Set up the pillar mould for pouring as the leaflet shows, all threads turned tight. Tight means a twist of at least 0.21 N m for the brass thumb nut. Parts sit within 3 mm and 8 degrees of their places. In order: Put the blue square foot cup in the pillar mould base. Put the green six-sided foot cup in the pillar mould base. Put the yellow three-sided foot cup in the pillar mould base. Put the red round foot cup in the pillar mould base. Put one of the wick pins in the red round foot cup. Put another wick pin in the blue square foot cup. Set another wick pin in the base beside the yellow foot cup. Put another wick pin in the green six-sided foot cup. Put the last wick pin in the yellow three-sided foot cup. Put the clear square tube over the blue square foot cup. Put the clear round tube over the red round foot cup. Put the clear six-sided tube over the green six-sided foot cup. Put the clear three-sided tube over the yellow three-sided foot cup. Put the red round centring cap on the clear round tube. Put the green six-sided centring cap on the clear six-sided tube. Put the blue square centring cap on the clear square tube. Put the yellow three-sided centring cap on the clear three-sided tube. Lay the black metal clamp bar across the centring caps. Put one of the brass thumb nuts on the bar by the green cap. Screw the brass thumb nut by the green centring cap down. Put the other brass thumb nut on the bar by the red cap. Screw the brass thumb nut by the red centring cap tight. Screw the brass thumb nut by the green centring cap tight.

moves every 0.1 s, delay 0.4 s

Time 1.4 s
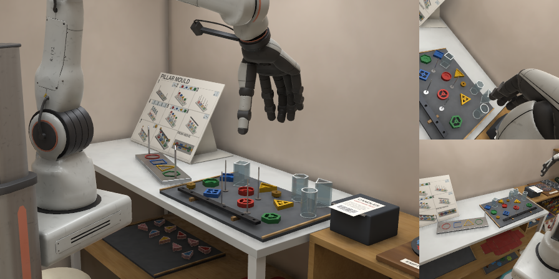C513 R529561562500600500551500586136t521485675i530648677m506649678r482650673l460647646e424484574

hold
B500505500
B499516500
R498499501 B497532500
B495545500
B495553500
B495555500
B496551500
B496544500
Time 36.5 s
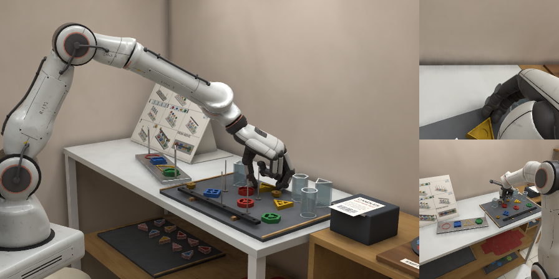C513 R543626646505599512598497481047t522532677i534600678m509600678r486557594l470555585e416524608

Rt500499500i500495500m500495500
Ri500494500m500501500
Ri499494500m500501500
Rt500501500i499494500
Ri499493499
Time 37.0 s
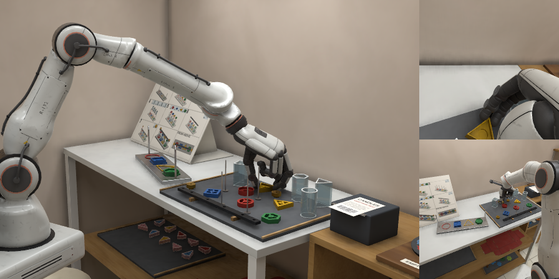C513 R543626646505599512598497481035t522537677i534593678m509594678r486557594l470555585e416524608

Rt500504500i500497499m500499500l500500499
Rt500508498i500497498m500497499r500501496l501501497
Ri499498499r500500496l501501496
Rt501509498i499496499m500496499r500500496l501501496
Rt501505499i499496499m500497499r500500496l500501496
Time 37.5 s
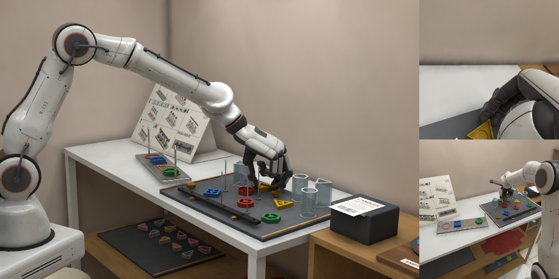C513 R543626646505599512598497481034t521535677i534587679m509593678r486557594l470555585e416524608

Rr500501496
Rl500501498
Rr500501498
hold
hold
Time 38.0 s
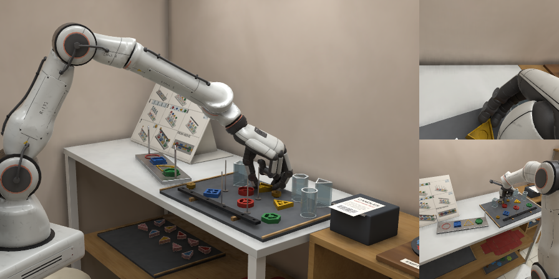C513 R543626646505599512598497481032t521536676i534587678m509593678r486557588l470557579e416524608

R499498500
R499495500
R499485500
R498474500
R494461503500499500500
R488456507500498500500
R477459515500495500500
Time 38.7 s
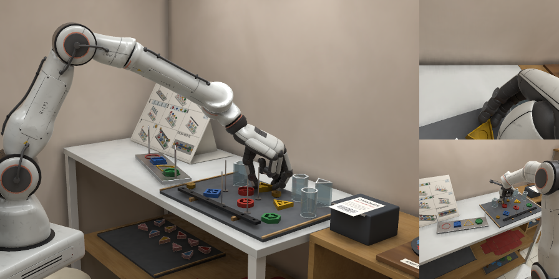C513 R543625646505599512598497481032t521536676i534586678m509592678r486558585l469558578e416524608

R465471521500493500500t501507499l501500499
R458484526500492501500r500501499
R455492529500491501500m500497499r499501498l500500498
R455498529500490501500
R455500529501490501500r499501498
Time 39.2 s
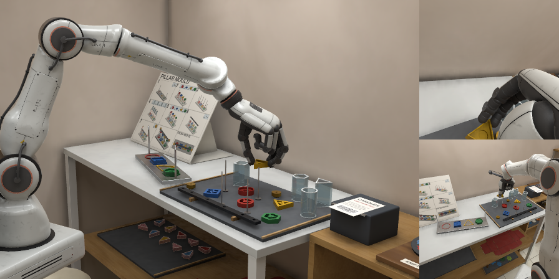C513 R538607650505599513599497485032t521536676i534586678m509592678r486558585l469558578e407520606

R454500529501491501500
R455500529500491501500
R455500529500490501500
R455501529500490502500
R455501529501491502500
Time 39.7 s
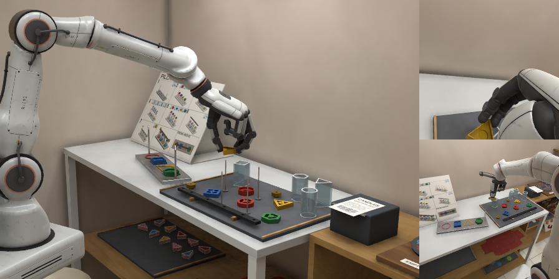C513 R514602665503599513600496501032t521536676i534586678m509592678r485559583l469558576e392516602

R456502528501491501500
R457505527501491501500
R459509527500491501500
R464515524500492501500
R468521520501493502500
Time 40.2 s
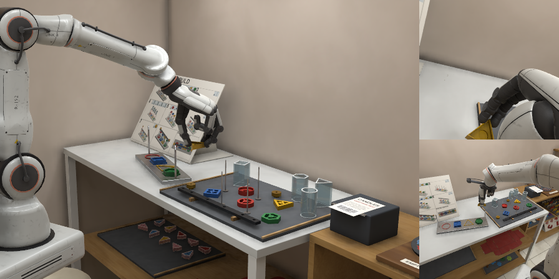C513 R490602681501599513598497518032t521536676i534586678m509592678r485560583l469558576e382514597

R477527514501495502500
R484532510501496501500
R491530505
R497522501
R500511500
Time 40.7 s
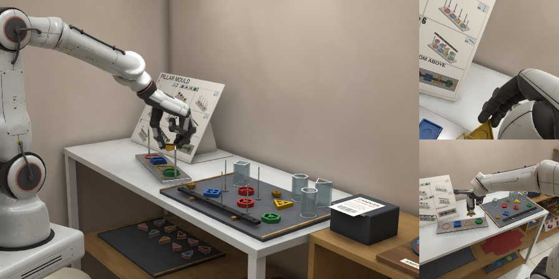C513 R470609695499599513595497532032t521536676i534586678m509592678r485560583l469558576e379514595

R500503499t501506499i499497499l501500500
Rr500500501l501500501
Rr500499502
hold
hold
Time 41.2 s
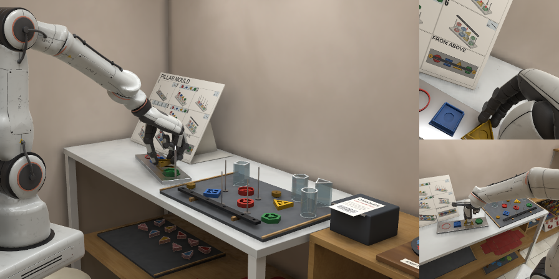C513 R465622698498599514593497536032t521536676i534586678m509592678r485560583l469558576e382515599

hold
R501499499
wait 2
R500500500
hold
R501501500499500501500
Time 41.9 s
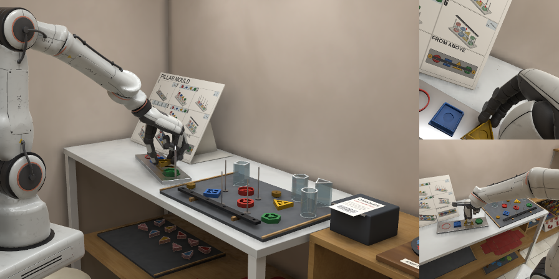C513 R465622698498599514593497536032t521536676i534587678m509592678r486559585l469558577e381515599

R503502501498499504500
R503503501498498505500
R501503500
R500503500
hold
R501501500500500499500
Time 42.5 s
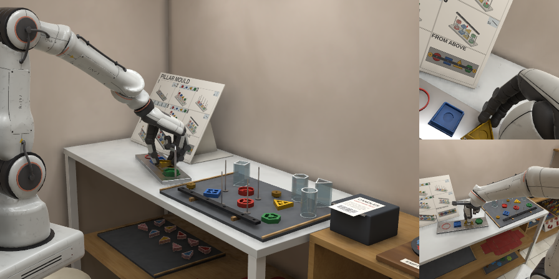C513 R466623698494599512593501537032t521536676i534587678m509592678r486559585l469558577e383515600

R501501499501500497500
R500501499502500496500
R498501499
R497501499501500498500
hold
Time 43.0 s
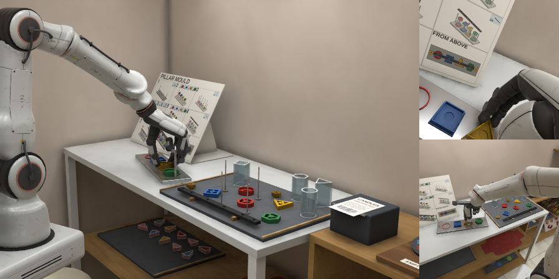C513 R467624699494599511593502537032t521536676i534587678m509592677r486559585l469558577e384515602

Rl501500501
Rt501507499l501500500
Rt501508499r500501499
Rr500501498l500500499
Rl500500498
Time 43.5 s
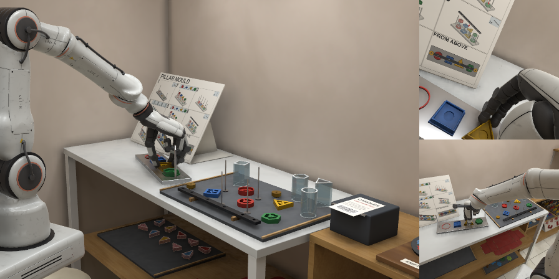C513 R466624698498599513593497537032t521536676i534587678m509592677r486559585l469558577e383515600

Rt500504500i500498500m500498500r500500499l500500499
Rt500499500i500499500m500499500r500499501l501500501
Ri500501500m500501500
R500500499t500499500i500502500m500502500r500500501
Rt500498500i500503500m500503500
Rt500497500i500503500m500504501
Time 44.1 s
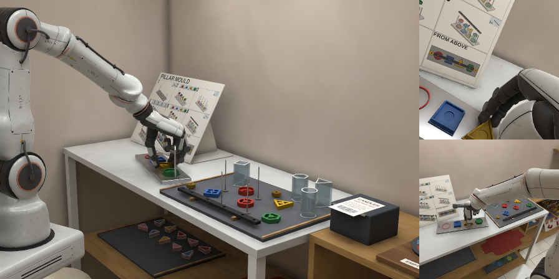C513 R466624698498599513593497537033t521536677i534587678m509592677r486559583l469558575e383515600

Rt500493499i500514499m500511500r500500503l500500502
Rt500489500i499520500m500518501r500497504l500500504
Rt500488500i500519500m500522500r500497505
R500499500t500493500m500509500r500498504l500500502
Rt500498500m500501500r500500503l500500502
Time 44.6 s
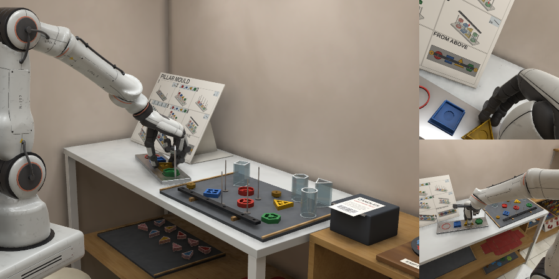C513 R466624698498599513593497537039t521532677i534590678m509595677r486559585l469558577e383515600

Ri500501500r500500503
Rm500498501r500501502l501500502
Rm500499500r500501502l501499501
Rl501499501
Rl500499501
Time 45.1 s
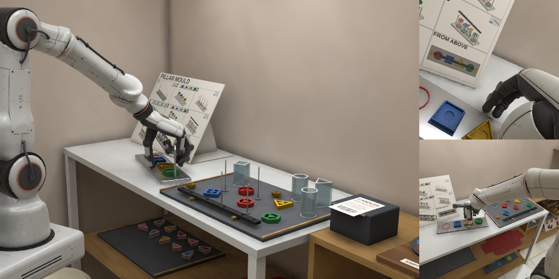C513 R466624698498599513593497537070t521521677i534611678m509613678r486556591l469557582e383515600

R500498499l500499501
hold
R500497500l501499501
R500496500
R500489499
R500479499
R502467497
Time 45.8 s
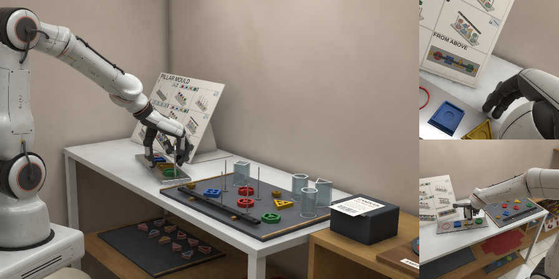C513 R466624698498599513593497537069t521521677i534612678m509612678r486557594l469556584e383515600

R506457494499498500500
R514454487499496500500
R522459479499493500500
R529469473498491499500
R535477468498490499500
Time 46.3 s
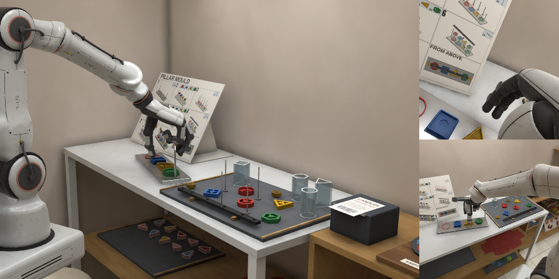C513 R467613697498599513593497538069t521521677i534612678m509612678r486557594l470555585e380514597

R537488464498489499500
R539495462497488498500
R539498463497488498500
R539499463497489498500
R539500463498489498500
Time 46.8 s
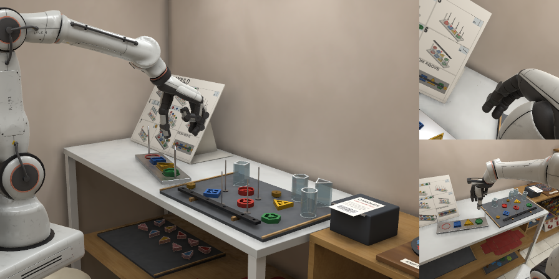C513 R481595684496599510586498552069t521521677i534612678m509612678r486557594l470555585e377514593

R539500462498488498500
R539500462497488498500
R538501463497489498500
R537504465497489498500
R533510468498490499500
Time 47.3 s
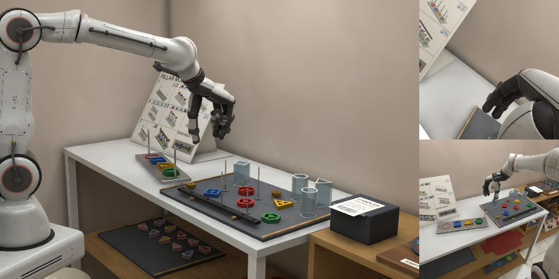C513 R502594664497600506572498570069t521521677i534612678m509612678r486557594l470555585e386515598

R529518472498492499500
R521526479498494499500
R514531486499496499500
R507533493499498499500
R501530497
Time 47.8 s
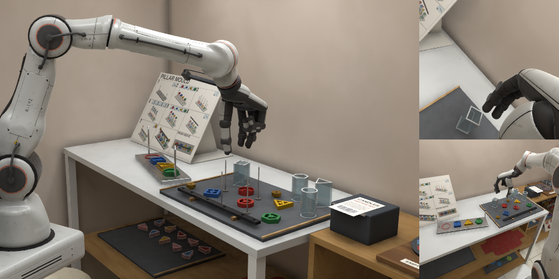C513 R522597645499600502556499583069t521521677i534612678m509612678r486557594l470555585e406519599

R499526500
R499517500500500499500
hold
hold
hold
